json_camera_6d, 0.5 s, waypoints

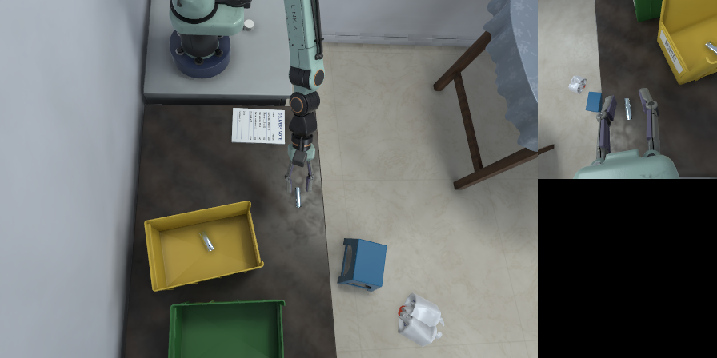R 69 15 788, -1 84 54, -99 7 -12, 35. Camera 878, 9 -30 -95
{"arm": {"position": [0.069, 0.015, 0.788], "rotation": [0.133, 0.540, -0.831, -0.991, 0.066, -0.115], "gripper": 0.035}}

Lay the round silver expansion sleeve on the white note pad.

{"arm": {"position": [0.083, 0.006, 0.865], "rotation": [0.094, 0.477, -0.874, -0.995, 0.017, -0.098], "gripper": 0.035}}
